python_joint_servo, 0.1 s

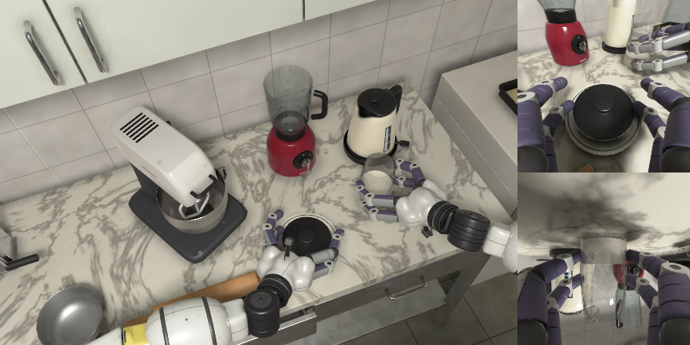R joints 77 42 -82 105 -147 42 144, 928 -120 964, 79 45 -43, -49 87 0, 90, tips 30 -59 234, 29 57 234, -29 58 234, -29 -58 234. L joints 89 49 -101 126 -163 50 -9, 787 123 963, 81 -43 -41, -47 -88 0, 159, tips 29 92 235, 29 -92 235, -29 -83 236, -29 83 236. Torso joints 572. Camera 116 209 2230, 58 2 -81, -8 -99 -9
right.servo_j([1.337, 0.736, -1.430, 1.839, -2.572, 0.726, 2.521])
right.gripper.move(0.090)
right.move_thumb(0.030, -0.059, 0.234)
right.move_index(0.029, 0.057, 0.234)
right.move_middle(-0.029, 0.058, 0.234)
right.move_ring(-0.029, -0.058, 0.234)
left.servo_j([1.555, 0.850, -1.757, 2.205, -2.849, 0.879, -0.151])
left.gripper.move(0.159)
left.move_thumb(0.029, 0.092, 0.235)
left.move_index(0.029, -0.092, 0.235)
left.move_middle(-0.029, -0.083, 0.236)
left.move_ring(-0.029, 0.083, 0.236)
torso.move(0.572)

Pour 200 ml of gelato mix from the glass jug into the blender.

right.servo_j([1.358, 0.736, -1.416, 1.844, -2.542, 0.742, 2.503])
right.gripper.move(0.075)
right.move_thumb(0.029, -0.032, 0.229)
right.move_index(0.029, 0.020, 0.226)
right.move_middle(-0.029, 0.020, 0.226)
right.move_ring(-0.029, -0.019, 0.226)
left.servo_j([1.557, 0.851, -1.755, 2.207, -2.846, 0.880, -0.152])
left.gripper.move(0.162)
left.move_thumb(0.029, 0.094, 0.235)
left.move_index(0.029, -0.093, 0.235)
left.move_middle(-0.029, -0.068, 0.237)
left.move_ring(-0.029, 0.066, 0.237)
